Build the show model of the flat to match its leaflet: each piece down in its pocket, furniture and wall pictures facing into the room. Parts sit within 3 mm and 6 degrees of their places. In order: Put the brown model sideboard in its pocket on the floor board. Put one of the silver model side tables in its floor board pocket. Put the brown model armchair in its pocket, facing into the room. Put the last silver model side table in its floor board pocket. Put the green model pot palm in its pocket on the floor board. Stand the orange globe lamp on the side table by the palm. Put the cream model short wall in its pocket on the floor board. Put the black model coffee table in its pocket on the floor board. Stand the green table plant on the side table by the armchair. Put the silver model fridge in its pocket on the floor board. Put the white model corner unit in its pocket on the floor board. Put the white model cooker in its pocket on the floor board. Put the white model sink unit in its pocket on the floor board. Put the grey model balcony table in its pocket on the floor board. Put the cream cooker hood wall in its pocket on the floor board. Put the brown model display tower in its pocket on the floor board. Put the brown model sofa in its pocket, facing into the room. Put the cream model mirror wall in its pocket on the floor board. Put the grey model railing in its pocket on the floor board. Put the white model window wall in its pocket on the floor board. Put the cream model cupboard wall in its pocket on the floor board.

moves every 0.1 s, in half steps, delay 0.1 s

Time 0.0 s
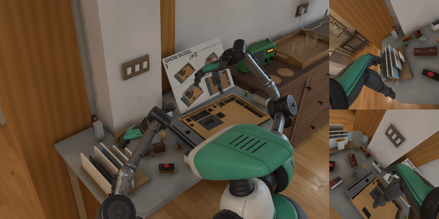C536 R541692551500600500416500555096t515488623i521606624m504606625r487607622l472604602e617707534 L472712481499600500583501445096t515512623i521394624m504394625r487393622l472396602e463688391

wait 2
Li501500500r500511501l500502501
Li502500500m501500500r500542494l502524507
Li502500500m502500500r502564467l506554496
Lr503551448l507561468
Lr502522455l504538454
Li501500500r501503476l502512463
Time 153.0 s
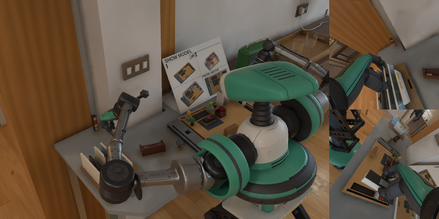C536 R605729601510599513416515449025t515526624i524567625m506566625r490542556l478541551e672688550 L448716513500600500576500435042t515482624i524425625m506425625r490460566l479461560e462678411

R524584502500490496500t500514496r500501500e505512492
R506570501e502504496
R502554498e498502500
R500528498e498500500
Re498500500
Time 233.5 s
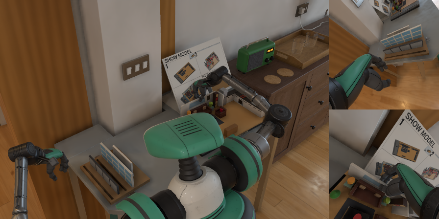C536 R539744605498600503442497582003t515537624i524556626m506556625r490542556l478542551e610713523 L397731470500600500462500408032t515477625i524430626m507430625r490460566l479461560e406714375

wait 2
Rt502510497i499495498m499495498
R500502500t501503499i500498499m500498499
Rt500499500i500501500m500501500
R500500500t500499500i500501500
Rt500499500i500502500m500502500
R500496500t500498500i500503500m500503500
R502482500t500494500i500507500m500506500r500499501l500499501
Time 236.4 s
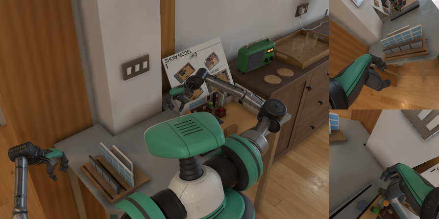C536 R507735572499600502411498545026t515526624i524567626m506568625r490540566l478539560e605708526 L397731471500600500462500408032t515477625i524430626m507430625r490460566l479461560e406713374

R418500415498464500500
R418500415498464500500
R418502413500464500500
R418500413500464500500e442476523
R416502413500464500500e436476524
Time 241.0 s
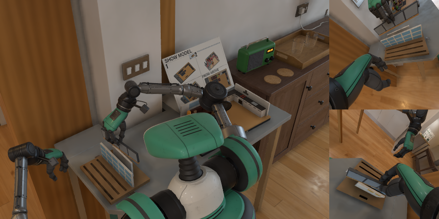C536 R451724506503600506421506438003t514536624i525552626m506555626r491540557l479540552e545692535 L397731470500600500462500408032t515477625i524430626m507430625r490460566l479461560e406713374

R596510564509502493500e587510510
R596514562507504493500e589514506
R596518562507504493500e589520502
R596522562507502493500e584522497
R596526562507502491500e584526493
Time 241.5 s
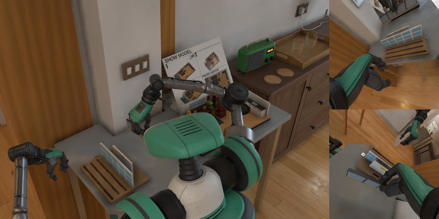C536 R478728524508599514420515442003t514536624i525552626m507555625r490542556l478541551e572697538 L397731470500600501462500408032t515477625i524430626m507430625r490460566l479461560e406713374

R594528562507502493500e579526487
R594530562507502493500t504516495r500501499l500501500e577526483
R594532560507502493500
R593534558507504493500
R587536557507504493500
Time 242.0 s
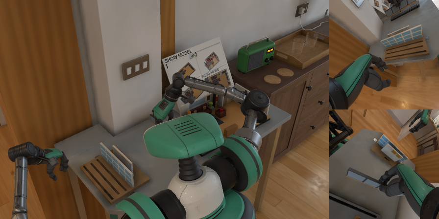C536 R499735539513597519420522444003t515536625i525553626m507555625r490543556l478542551e588703534 L397731470500600501462500408032t515477625i524430626m507430625r490460566l479461560e406713374

R579532551507502493500i497490496
R564528545505500494500
R551520534504500496500
R534514521504502498500
hold
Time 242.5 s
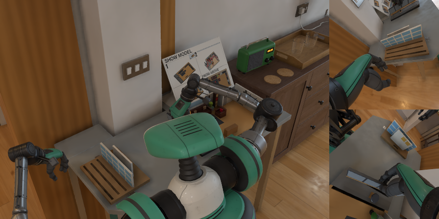C536 R517742551517596523420527447003t515536625i525553626m507555625r490543556l478542551e601709529 L397731470500600500462500408032t515477625i524430626m507430625r490460566l479461560e406713374

hold
hold
R500498500
R500500502498502500500
R500502502498508504500
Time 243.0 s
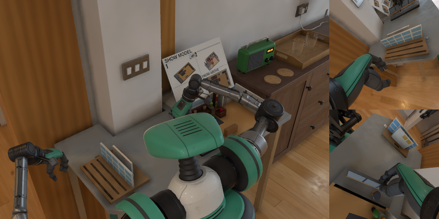C536 R518742551518595524420528447003t515536625i525553626m507555625r490543556l478542551e603710528 L397731470500600500462500408032t515477625i524430626m507430625r490460566l479461560e406713374

R500508502497514506500
R500512502497516508500t505516495i496489496
R500516502497512506500
R500520500498508504500
R500518500
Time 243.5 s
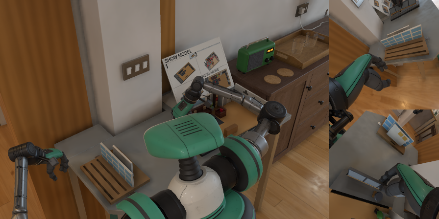C536 R518745552515597520413523455003t515536625i524553626m507555625r490543556l478542551e605711526 L397731470500600500462500408032t515477625i524430626m507430625r490460566l479461560e406713374

R498512498i497489495m499494497
R496508496
R494506495
R498504498497498506500
R510500505488498519500
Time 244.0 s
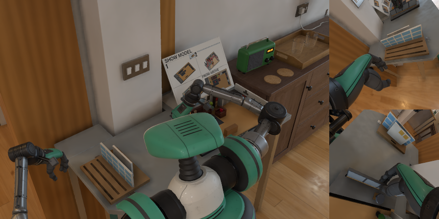C536 R517748551515597519413522456003t515536625i524553626m506555625r490543556l478542551e606712526 L397731470500600500462500408032t515477625i524430626m507430625r490460566l479461560e406713374

R521498512482498528500
R523498516480498528500
R517502511484498519500
R508506501487498507500
R502510498490500497500
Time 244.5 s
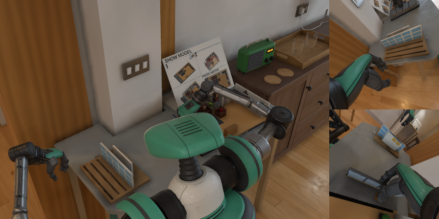C536 R520749553496600506412499453003t515536625i524553626m506555625r490543556l478542551e611714521 L397731470500600500462500408032t515477625i524430626m507430625r490460566l479461560e406713374

R498512500489500493500
R496510504491500493500
R496508504
hold
hold
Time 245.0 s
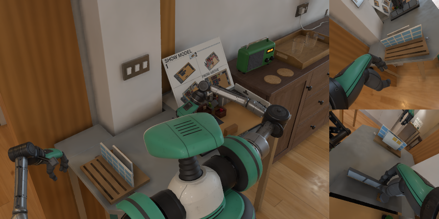C536 R520752554500600499412500453003t515536625i524553626m506555625r490543556l478542551e609714524 L397732471500600500462500408032t515477625i524430626m507430625r490460566l479461560e406713374

hold
R500500500t502508498i499494498m500497499
R500502500t499500500i500499500m500499500
Rt500499500i500501500m500501500
R500500500t500499500i499502500m500502500
Rt501498500i500503500m500503500
R500496500t501498500i500503500m500503500
R500484500t501493499i500510499m500507499r500499504l501498502
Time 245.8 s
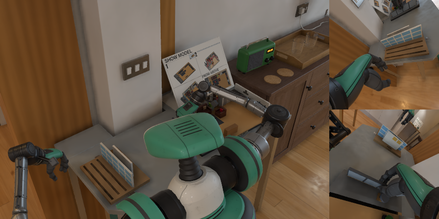C536 R520752554500600499412500453009t515533625i524556626m506558626r490543556l478542551e609714524 L397732470500600500462500408032t515477625i524430626m507430625r490460566l479461560e406713374

R500468500t500496499r500499503l500499503
R500454500i500506500m500504500r500498507l501498506
R500450498i500502500r500499504l500499504
R500466498
Rr500500502l500500502
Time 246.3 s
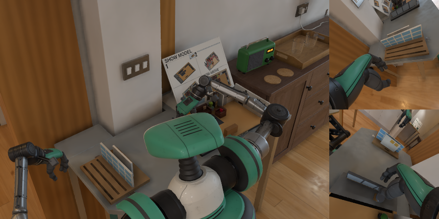C536 R520744554500600499412500453020t515529624i524564626m506564625r490541562l478540556e608713524 L397731470500600500462500408032t515477625i524430626m507430625r490460566l479461560e406713374

Rt500501500r500500502
Rr500500502
Rr500500502l501500501
hold
Rl500500501 B500497500
Rl500499501 B500485500
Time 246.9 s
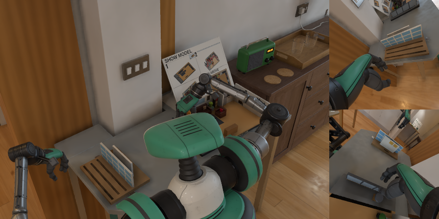C536 R520742554500600499412500453019t515530624i523564625m506564625r490541565l479540559e608713525 L397731470500600500462500408032t515477625i524430626m507430625r490460566l479461560e406713375

B501470500
B501456499
B501448498
B501446499
B501452500
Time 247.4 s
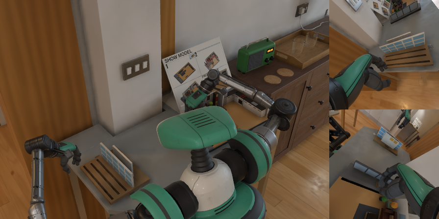C536 R532742564500600499412500453019t515530624i523564625m506564625r490541566l479539560e620713535 L410732481500600500461500408032t515477625i524430626m507430625r490460566l479461560e418713385

B500463500
B500478499
hold
hold
hold
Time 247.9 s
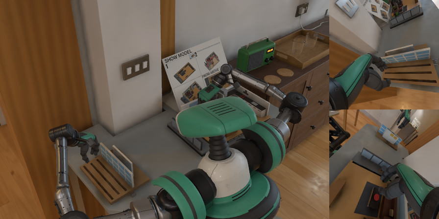C536 R545742575500600499412499453019t515530624i523564625m506564625r490541566l479539560e632713545 L423731492500600500461500408032t515477625i524430626m507430625r490460566l479461560e430713396

hold
hold
hold
hold
hold
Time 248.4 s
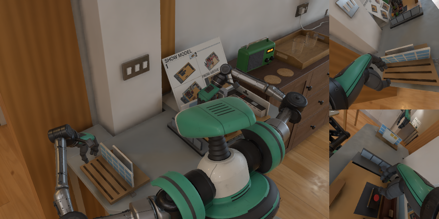C536 R545742574500600499412500453019t515530624i523564625m506564625r490541566l479539560e632713545 L422731492500600500461500408032t515477625i524430626m507430625r490460566l479461560e430713396

hold
hold
R481498486t500501500i500498500m500499500 L481498484500486500500
R457498470500498500500t500503499m500498499 L459498467500472500500
R434496454500496500500t500501500m500499500 L435498449500456500500
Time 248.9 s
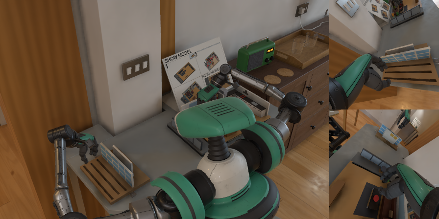C536 R544742574500600499412500453019t515530624i523564625m506564625r490541566l479539560e632713545 L421731491500600500464500407032t515477625i524430626m507430625r490460566l479461560e431713395

R421494443500494500500t500503499i500499499m500498499 L425498440500450500500
R412494437t501508499i500496499m500496499r500500498l501501498 L427498442500450502500
R410496438502496500500t500499500i500499500m499500500r500500501l501500500 L440498451500458502500
R410496438500494502500t500502500i500498500m500499500r500500499l500500499e439482531 L465498471500474500500
R410494438500494502500t499495501i500503501m500503501r500500501l500500501e432480530 L487500489
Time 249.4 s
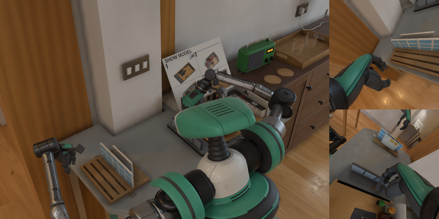C536 R524741559501600499413500450009t516536623i524560625m506560624r490541565l479539558e621711552 L404731478500600501503501400032t515477625i524430626m507430625r490460566l479461560e436713383

R410494438500496502500t500497501e430478526
R410496438500496502500
R410494436500496502500 L500498500
R410496436500494502500
R408496438e407478510
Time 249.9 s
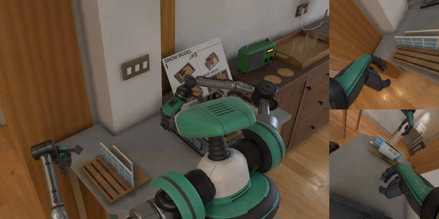C536 R501740543500600499416500446017t515531624i523563626m506563625r490541566l479539559e602706559 L403731476500600501507501400032t515477625i524430626m507430625r490460566l479461560e437713382

R408496438500496502500e408476504
R410494438500496502500e407480498
R410492438500494502500e401484491
R410494438e404484484
R410494438502496502500e402486476
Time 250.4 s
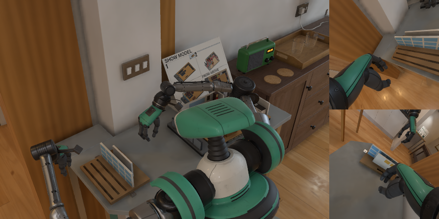C536 R478739526500600499419500442017t515531624i523563626m506563625r490541566l479539559e577701559 L403731476500600501507501400032t515477625i524430626m507430625r490460566l479461560e436713382

R410496438502496502500e403490470
R408494440500494502500e404490462
R415496443500496502500
R423496446500496502500
R436496455
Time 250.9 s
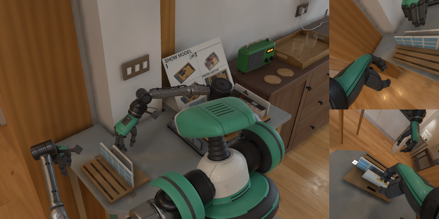C536 R455738510500600500421500438017t515531624i523563626m506563625r490541566l479539559e552698551 L402731476500600501507501400032t515477625i524430626m507430625r490460566l479461560e436713382

R451496468500498502500
R473496484
R492498495 L502498500
hold
hold
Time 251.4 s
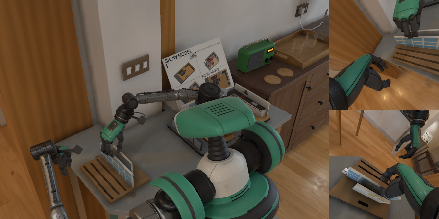C536 R444738503500600500422500437017t515531624i523563626m506563625r490541566l479539559e542699544 L402731476500600501507501400032t515477625i524430626m507430625r490460566l479461560e436713382

hold
hold
R500500502
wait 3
R500518500e500504502
R500536498e500510504
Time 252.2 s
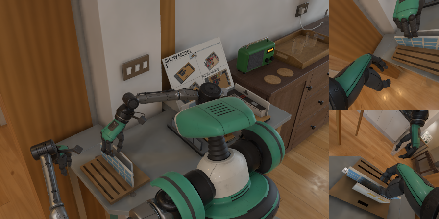C536 R444738503499600500422499437017t515531624i523563626m506563625r490541566l479539559e542699544 L403731476500600501507501400032t515477625i524430626m507430625r490460566l479461560e436713382

R500544498e500514504
R500534500
R500520500
hold
hold
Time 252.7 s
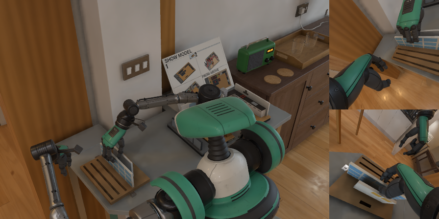C536 R444746503499600500422500437017t515531624i523563626m506563625r490541566l479539559e542702545 L403731476500600501507501400032t515477625i524430626m507430625r490460566l479461560e436713382

hold
Rt500505500i500495500m500495500
hold
Rt500505500i500494500m500495500
Rt500504500i500494500m500495500
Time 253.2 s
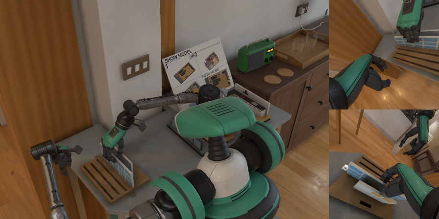C536 R444746503499600500422499437009t515535624i524559626m506559625r490541566l479539559e542702545 L403731476500600501507501400032t515477625i524430626m507430625r490460566l479461560e436713382

Rt500504500i500494500m500495500
Rt500499500i500499499m500495500
Rt500505498i499497498m500499499
Rt501511496i499495498m500498498r500500498l500500498
Rt502517494i499493498m499496497r500500497
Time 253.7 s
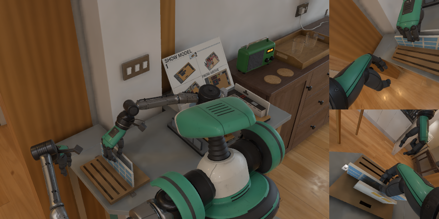C536 R444746503499600500422499437005t515535625i524555625m506555626r490541566l479539559e542702545 L403731476500600501507501400032t515477625i524430626m507430625r490460566l479461560e436713382

Rm499494497l501500497
Rt501514495r500500497
Ri498492497r500500497l501501498
Rl500500498
Rr500500497l500500498
hold
R502486500r500501497l500501498
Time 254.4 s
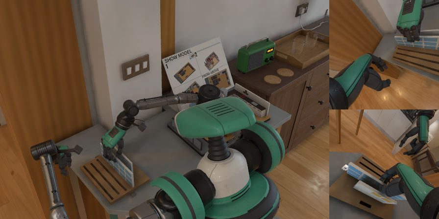C536 R444746503499600500422499437003t515537624i524555626m506555625r490541560l479540555e542702545 L403731476500600501507501400032t515477625i524430626m507430625r490460566l479461560e436713382

R502462500
R500432500
R500406500r499501498l500501498e495462484
R508394503e501450484
R521392510502500500500
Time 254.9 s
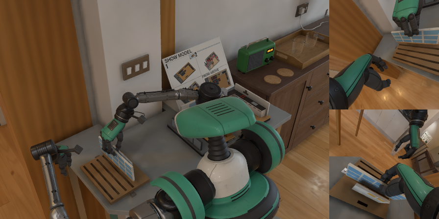C536 R444734503499600500422499437003t515537624i524555626m506556625r490542557l479541552e542697543 L403731476500600501507501400032t515477625i524430626m507430625r490460566l479461560e436713382

R542412524504500498500
R568442540506502497500
R587470555506502495500e574484540
R596484560508502495500e586486541
R598492560507502493500
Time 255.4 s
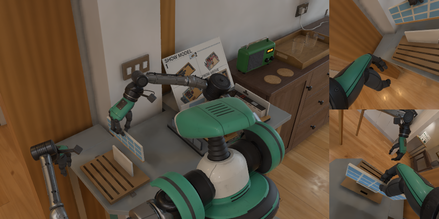C536 R457715511500600503422502438003t515537624i524555626m506556625r490542556l478541551e552689547 L403731476500600501507501400032t515477625i524430626m507430625r490460566l479461560e436713382

R595498558507504493500
R595500558507504493500
R595504558507502493500e586508523
R595506558507502493500e586508517
R595510558507502493500e589512512
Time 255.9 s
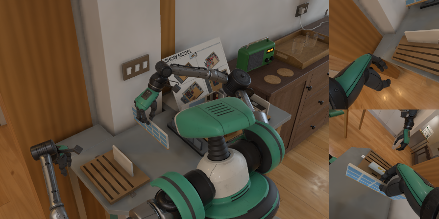C536 R481715527505599510420510440003t515537624i524555626m506556625r490542556l478541551e574690555 L403731476500600501507501400032t515477625i524430626m507430625r490460566l479461560e436713382

R595514558505502494500e587518508
R595518558505502494500e585524505
R595522558507504493500e580524499
R593524558507504493500e584524493
R593526558507502493500
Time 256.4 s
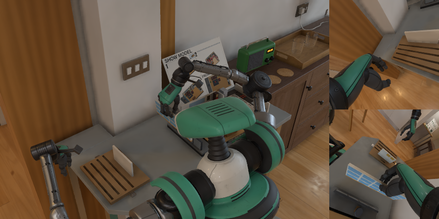C536 R505718542509598516419517443003t515537624i524555626m506556625r490542556l478541551e597694557 L403731476500600501507501400032t515477625i524430626m507430625r490460566l479461560e436713382

R591530556505502494500
R581534551505502494500
R568546540505502494500
R547552528
R523550514
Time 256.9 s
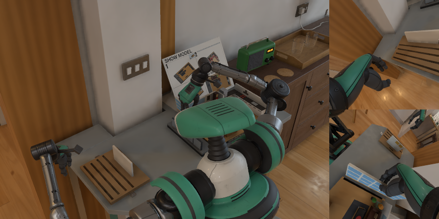C536 R527727556514597521419523446003t515537624i524555626m506556625r490542556l478541551e615703554 L403731476500600501507501400032t515477625i524430626m507430625r490460566l479461560e436713382

R508536505
hold
R500504500
hold
hold
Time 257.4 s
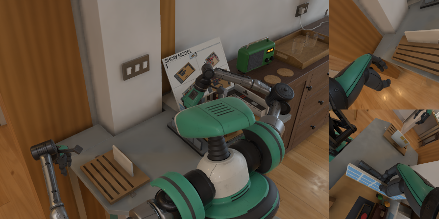C536 R530735558515597521419524446003t515537624i524555626m506556625r490542556l478541551e619706553 L403731476500600501507501400032t515477625i524430626m507430625r490460566l479461560e436713382

R500510500498504502500
R500520500494506505500
R500524504
R499520508498502502500
R499514506
